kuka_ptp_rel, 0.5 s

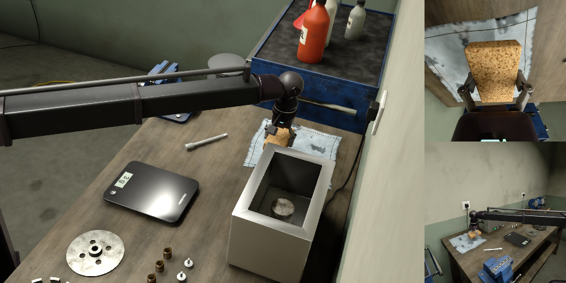R joints -83 282 288 0 -91 -49, 168 1042 943, -1 -1 -100, -74 -68 1, 61. Torso joints 638. Camera 1058 395 1807, -70 34 -63, 39 92 6

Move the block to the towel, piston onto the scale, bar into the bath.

PTP_REL {A1 -0.19, A2 20.4, A3 20.4, A4 -0.02, A5 -0.07, A6 -0.06}
GRIP(51.2)
